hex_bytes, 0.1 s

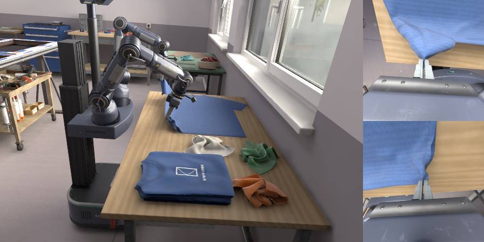R -39 536 1251, -36 93 0, -1 0 -100, 3. L -111 460 1728, -4 100 0, 0 0 -100, 4. Base. Camera 1421, 3 41 91, 100 -7 0

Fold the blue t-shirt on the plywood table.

7DF7FD8427FC831801FFF78780589680A824800FFF800800800
